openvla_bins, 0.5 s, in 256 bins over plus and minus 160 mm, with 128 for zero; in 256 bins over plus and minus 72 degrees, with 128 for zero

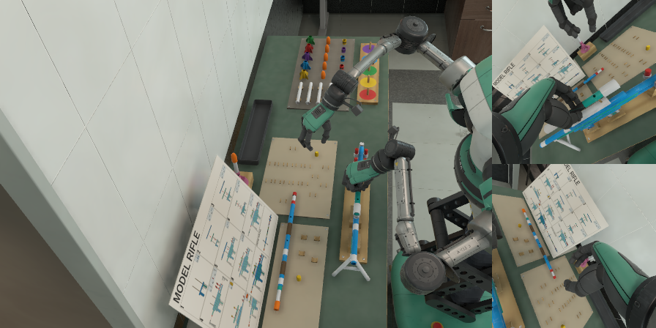R 227 -68 1545, 10 66 74, -91 37 -20, 36, tips 15 21 124, 24 72 125, 6 72 125, -10 40 66, -21 39 60. L 344 70 1475, 12 66 74, 96 10 -25, 11, tips 15 -31 124, 23 -58 125, 6 -57 126, -9 -40 61, -20 -38 57. Base. Camera 2188, -12 -67 -74

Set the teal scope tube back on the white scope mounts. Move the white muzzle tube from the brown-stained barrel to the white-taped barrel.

128 128 128 128 128 128 95 128 128 128 128 128 128 128 128 128 128 128 128 128 128 128 128 132 132 128 128 128 0 128 128 128 128 128 128 128 128 128 128 128 128 128 128 128 128 128 128
